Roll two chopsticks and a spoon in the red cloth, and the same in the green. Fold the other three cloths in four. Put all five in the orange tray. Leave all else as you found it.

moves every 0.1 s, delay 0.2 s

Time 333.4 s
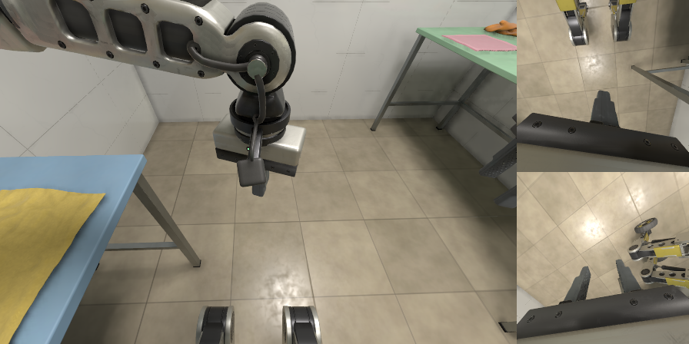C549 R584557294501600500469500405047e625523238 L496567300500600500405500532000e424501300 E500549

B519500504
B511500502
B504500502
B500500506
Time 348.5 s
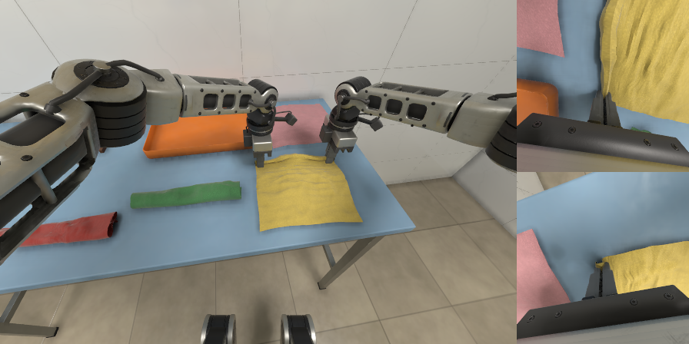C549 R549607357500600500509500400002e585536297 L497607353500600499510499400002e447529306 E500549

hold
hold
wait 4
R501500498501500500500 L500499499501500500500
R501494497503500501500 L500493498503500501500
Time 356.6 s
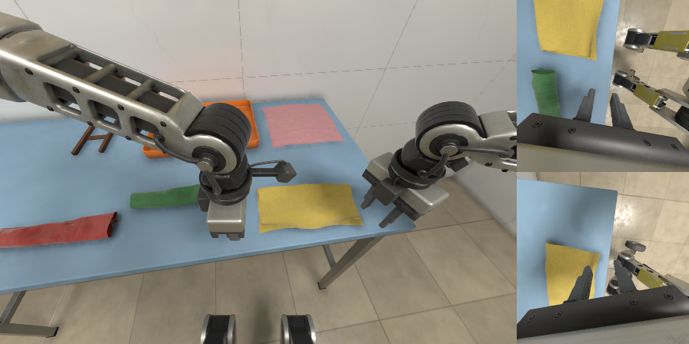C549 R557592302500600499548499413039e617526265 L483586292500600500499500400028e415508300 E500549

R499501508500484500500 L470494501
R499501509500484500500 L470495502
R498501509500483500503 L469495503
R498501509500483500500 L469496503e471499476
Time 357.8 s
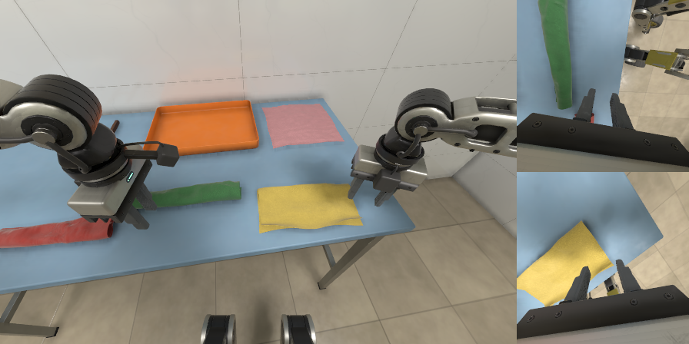C549 R555593313500600500596499471048e613527273 L439580295500600500497500400028e373514264 E500549

R498507507500485501500 L454500504
R498511506500485501500 L451500505
R498512506500486502500 L451500505
R498510505500489501500 L460500504
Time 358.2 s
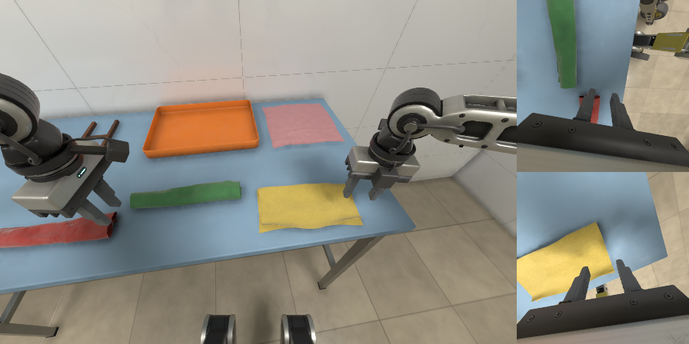C549 R554595316499600499600501494048e611527275 L420580297500600500497500400028e366522246 E500549

R498507503500492501500 L472500503
R499504502 L485500502
hold
R500500500501500500500
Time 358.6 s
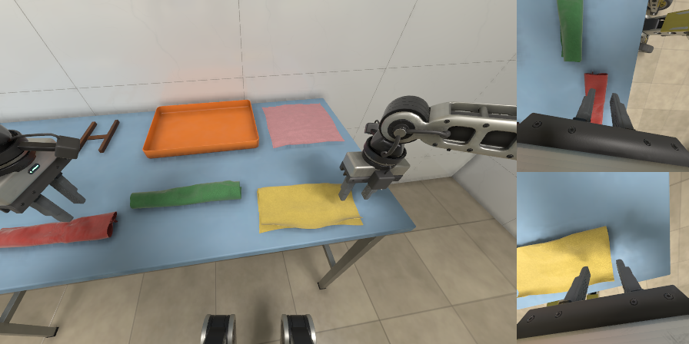C549 R553599318497600499600503509048e611529276 L405580298500600500498500400028e365525238 E500549

L501500500500501500500
R500500499500500500500
hold
R500500500
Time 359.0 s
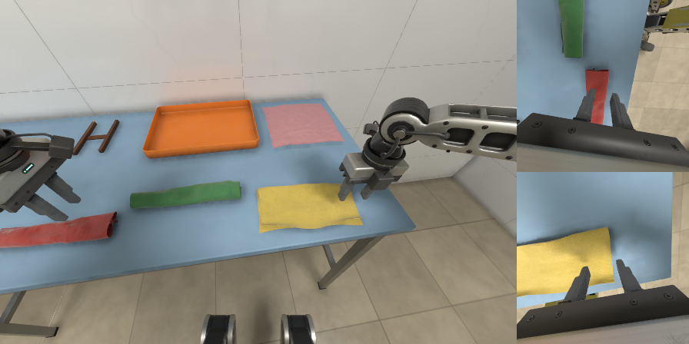C549 R553599318497600500600503509048e611529276 L405580298500600500497500400028e365525238 E500549

R500503499500501500500
R499508498500502500500
R499511497500503500500
R499512497500504500500
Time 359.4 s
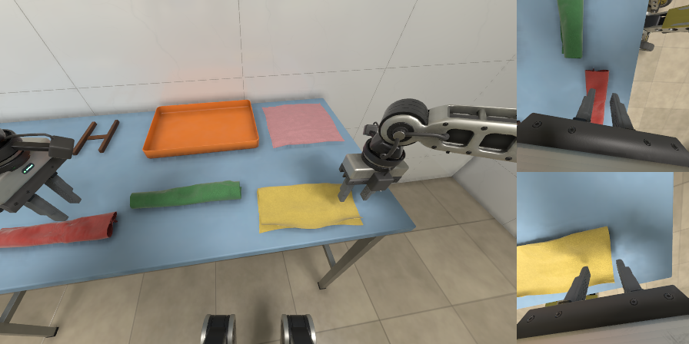C549 R553600318497600500600503508048e611529276 L405580298500600500496500400028e365525238 E500549

R499512498
R499510499
R500507500
R500504500
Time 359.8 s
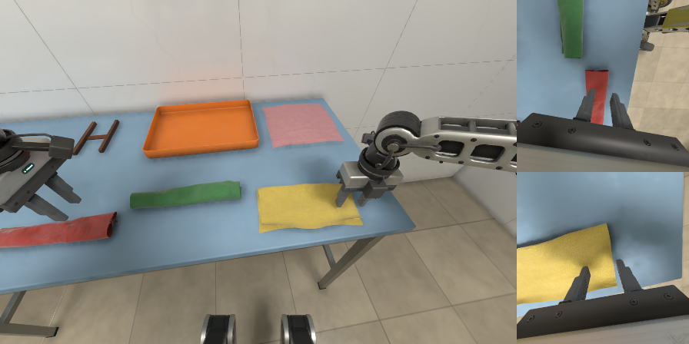C549 R553605317497600500600503504048e610531276 L405580298500600500496500400028e365525238 E500549

hold
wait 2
R501500500
R501501500
R500502500
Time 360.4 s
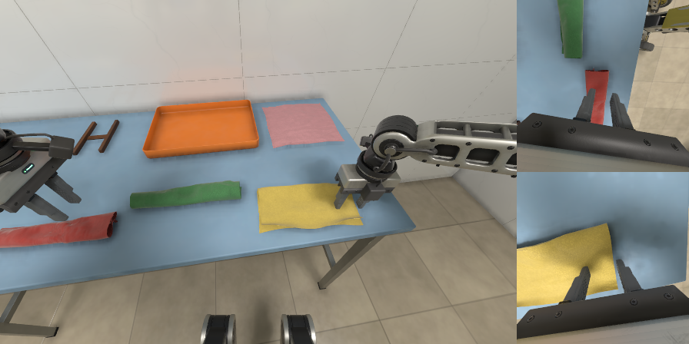C549 R552606317497600500600503504048e610532276 L405580298500600500496500400028e365525238 E500549

hold
R500501500
R500502500
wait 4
R499502500500500500496
R498502500
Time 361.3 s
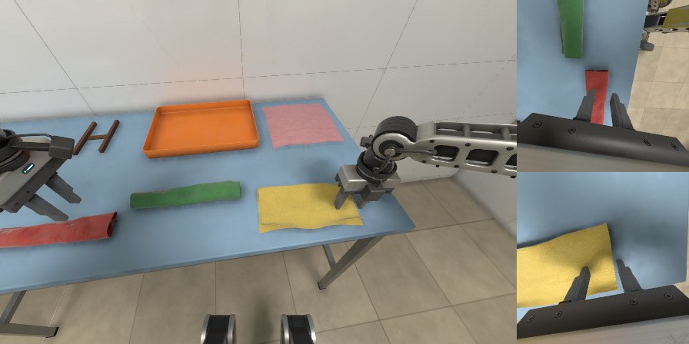C549 R553607317497600500600503504048e610532276 L405580298500600500497500400028e365525238 E500549

R498502500500500500495
R497502500
R498503500500500500496
R498502499
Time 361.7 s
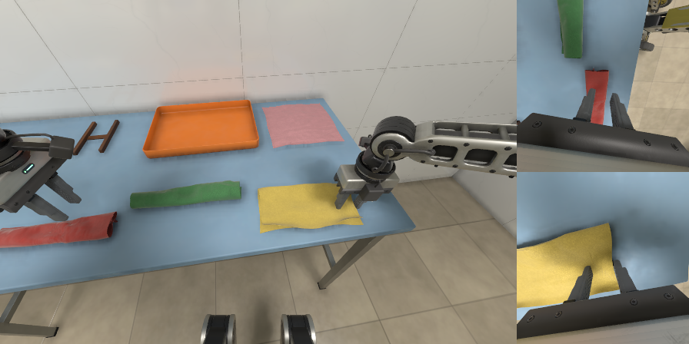C549 R552607317497600500600503504039e610532277 L405580298500600500497500400028e365525238 E500549

R498502499500500500495
R497502500
R497502500500500500496
R497502499
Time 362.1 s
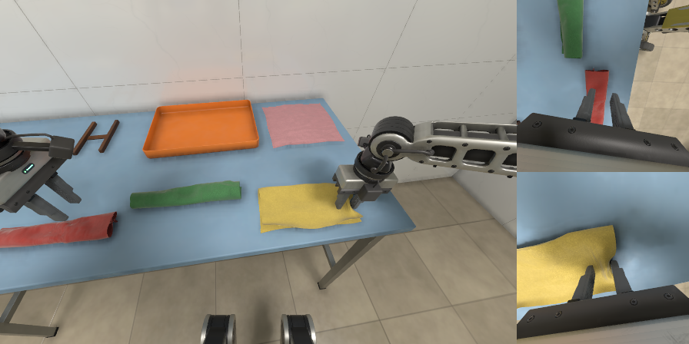C549 R551607317497600500600503504030e609532277 L405580298500600500497500400028e365525238 E500549

R497502499500500499495
R497503499
hold
R499503499
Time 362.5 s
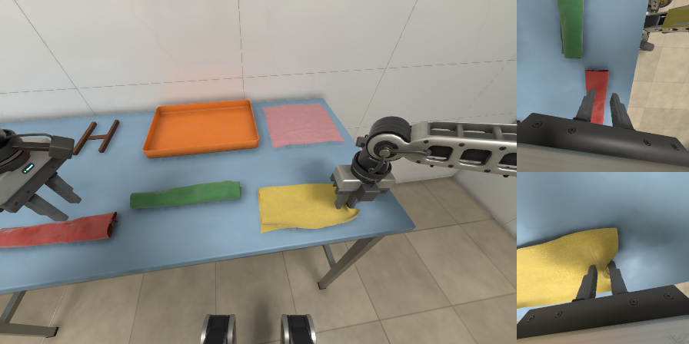C549 R550607317497600500600503504022e609532278 L405580298500600500497500400028e365525238 E500549

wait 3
R499502499499500500495
R498502499
R498502500500499500495
R498502500
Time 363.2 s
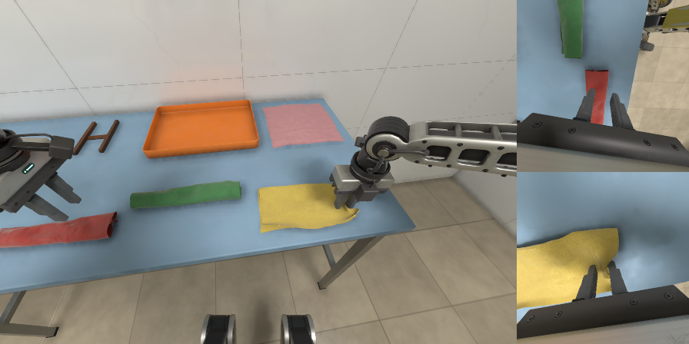C549 R549607317497600500600503504017e608532278 L405580298500600500497500400028e365525238 E500549

R497502499500500500496
R497502499
R497502500500500500497
R497502500
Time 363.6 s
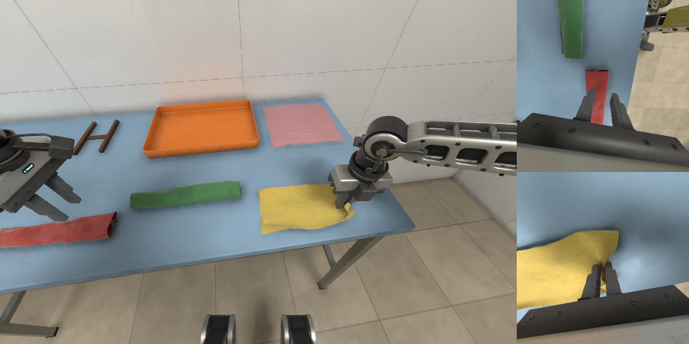C549 R548607317497600500600503504010e608532279 L405580298500600500497500400028e365525238 E500549

R498502499499500500497
hold
hold
R499502500
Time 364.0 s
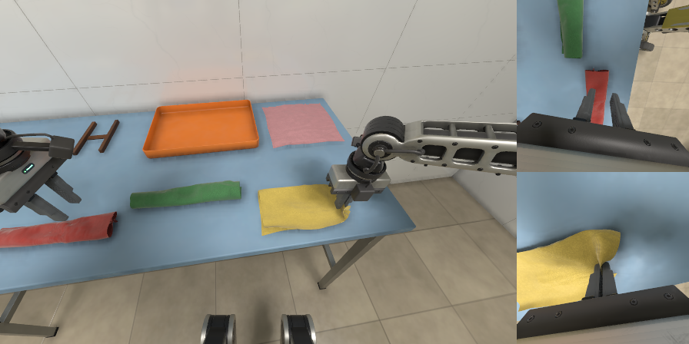C549 R547607317497600500600503504002e607532279 L405580298500600500497500400028e365525238 E500549

hold
hold
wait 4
R500500500500500498500
R500496500501500496500
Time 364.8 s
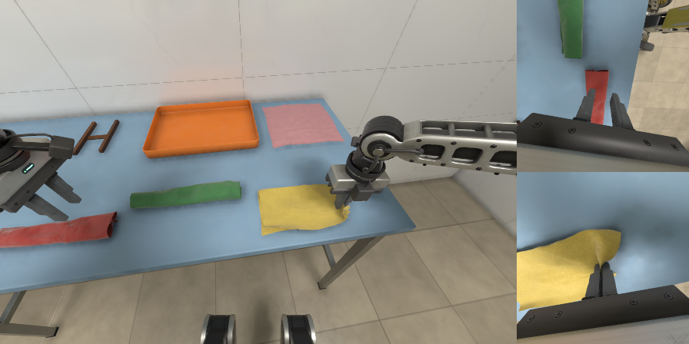C549 R547607317497600500600503504002e607532280 L405580298500600500497500400028e365525238 E500549

R498491500501500495500
R497486499500500494500
R495484499500499492500
R494483500501500491500
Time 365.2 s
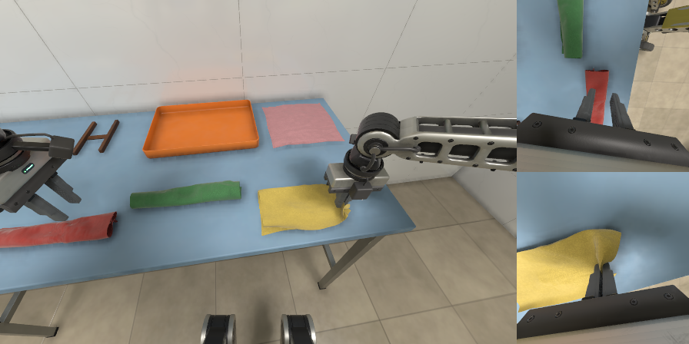C549 R547604317503600501600497504002e606531281 L405580298500600500497500400028e365525238 E500549

R491481500501500490500
R488480499500500490500
R489483499500500492500
R492488500500500495500
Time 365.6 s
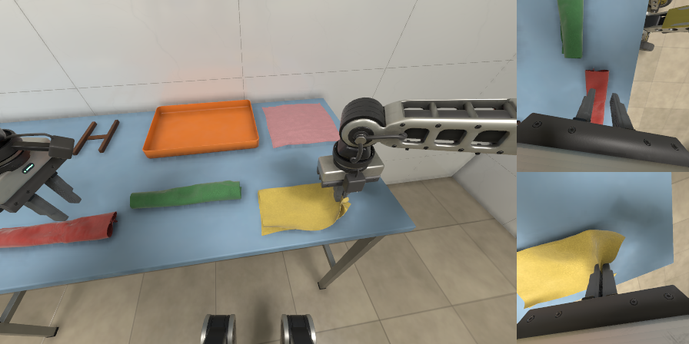C549 R543595316518598501598481504002e598527289 L405580298500600500497500400028e365525238 E500549

R496494500
R498498500500500499500
hold
hold
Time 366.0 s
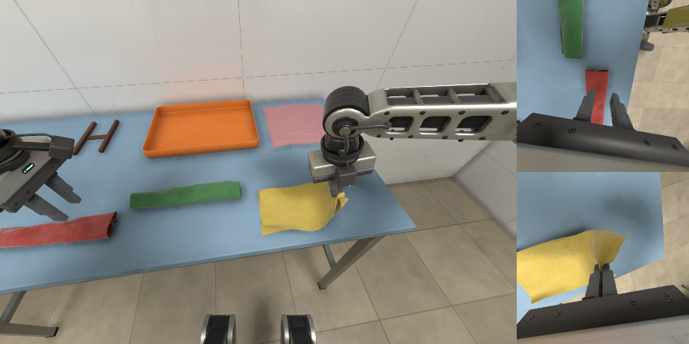C549 R541592316523597501597477504002e595525292 L405580298500600500496500400028e365525238 E500549

hold
R493495500500500496500
R484489499500500492500
R474487498501500488500
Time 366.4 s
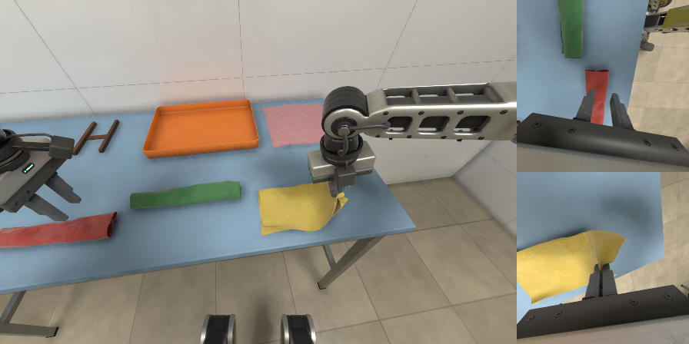C549 R539591316525597501597475504002e593525293 L405580298500600500496500400028e365525238 E500549

R468489497501500486500e446484525
R463494497500500485500e435479523
R462499498500500485500e430481517
R464504497501500486500e432484509
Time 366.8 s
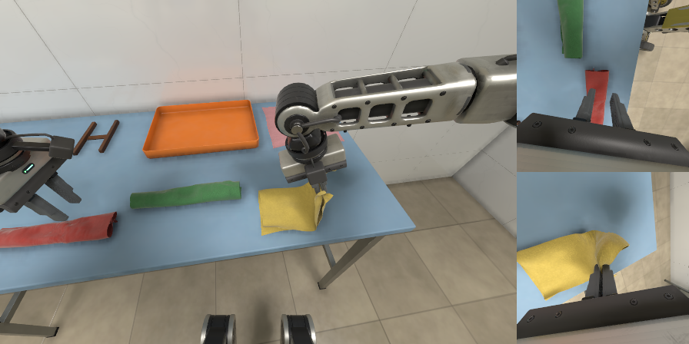C549 R528587315541591502591459504002e578521301 L405580298500600500497500400028e365525238 E500549

R467509497501500487500e436492503
R471514498501500488500e441502499
R475519498501500490500e449509496
R480522498500499493500
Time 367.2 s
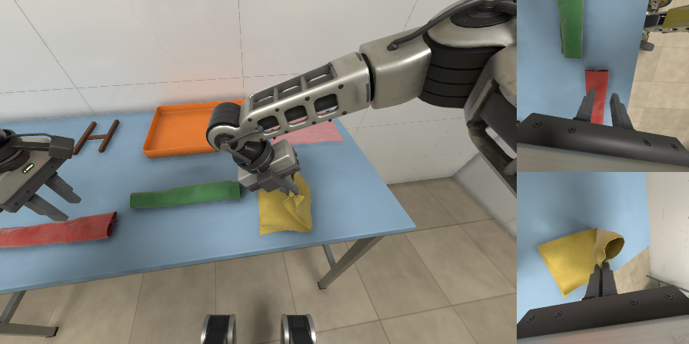C549 R514589314560580502580440503002e549515305 L405580298500600500497500400028e365525238 E500549

R484523499
R488521500500500499500
R491518500e489518498
R494513500e495514498
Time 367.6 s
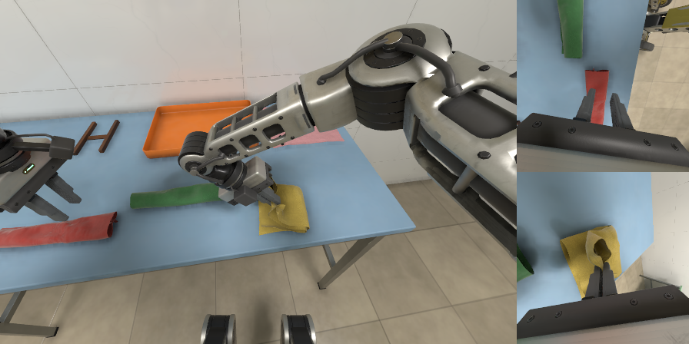C549 R505599314567575503575433503002e532521304 L405580298500600500496500400028e365525238 E500549

R497508499e498508500
Re499504500 Le500499500
R500501500
hold
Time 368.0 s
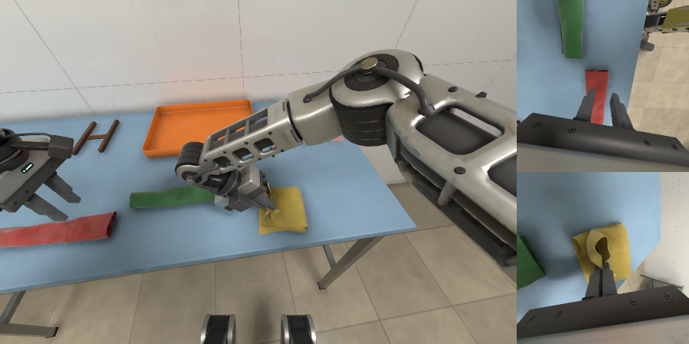C549 R503603313567574503574433503002e529526303 L405579298500600500497500400028e365525238 E500549

hold
hold
R502497501500500500510
R505495501500500500522
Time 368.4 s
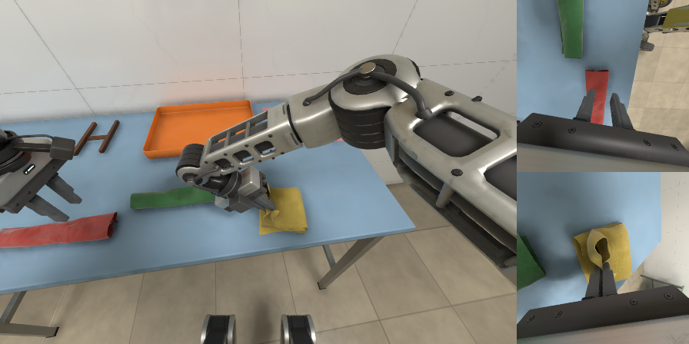C549 R503604314567574503574433503002e529528303 L405580298500600500497500400028e365525238 E500549

R504496498
R500498495
R495499491
R491500488
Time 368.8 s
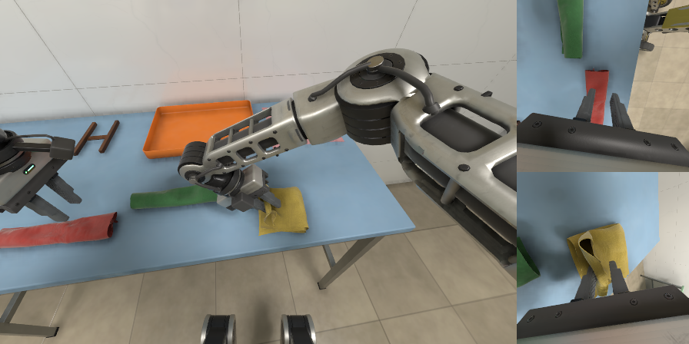C549 R504602313567575503575433503024e530526303 L405580298500600500497500400028e365525238 E500549

R492501486
R494500485
R496500485
R495500485
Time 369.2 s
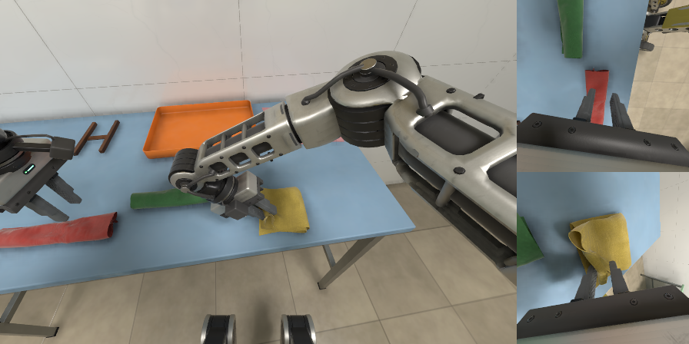C549 R502603308567574503574433503024e528527303 L405580298500600500497500400028e365525238 E500549

R492499484
R488498483
R488496487500500502500
R491493492500500505500
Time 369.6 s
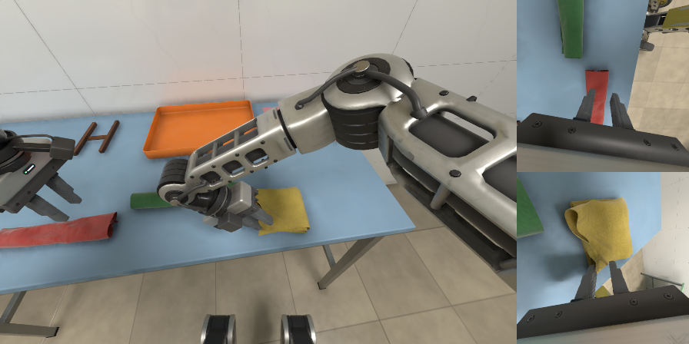C549 R499602301567574503574433503024e526527302 L405580298500600500497500400028e365525238 E500549

R495486497499500510500 L500500500
R497480501499500513500
R498480503500500512500
R498485504500500508500
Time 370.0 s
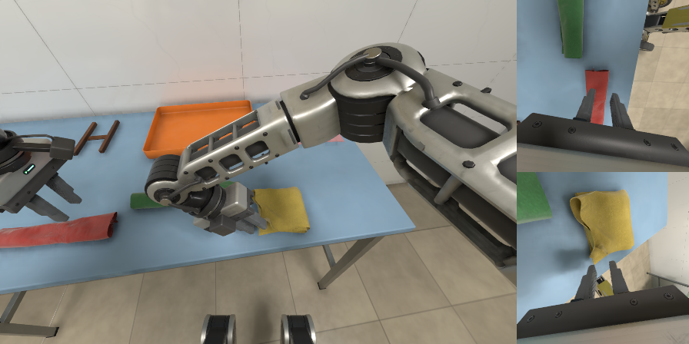C549 R495598298559581503581441504024e527525302 L405580298500600500496500400028e365525238 E500549

R498492503
R500497501499500501500
hold
R500500500
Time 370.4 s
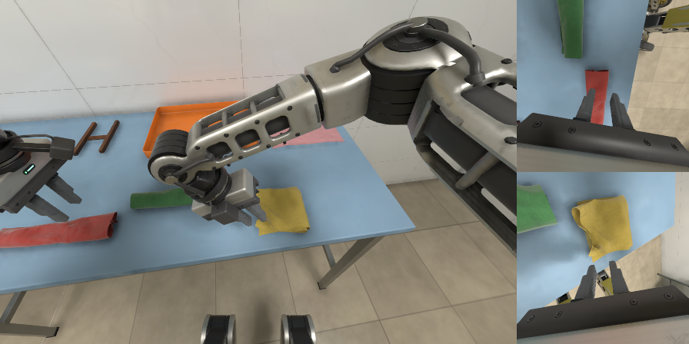C549 R494592299550587503586450504024e534519304 L405580298500600500497500400028e365525238 E500549

R501500501500500500495
R507501506500500503500
R514502513500500508494
R520503519500500512500
